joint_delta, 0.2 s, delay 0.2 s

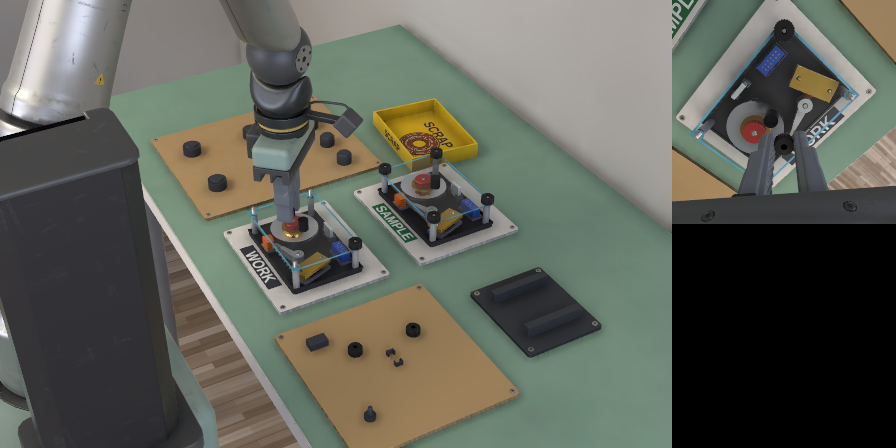R joints 64 22 1 131 -2 26 -108, 205 -333 886, -1 0 -100, -73 68 1, 17. Torso joints 529. Base. Camera -770 95 1657, 71 -36 -60, -46 -89 -2

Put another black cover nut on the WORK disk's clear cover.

R521524625481388507156492
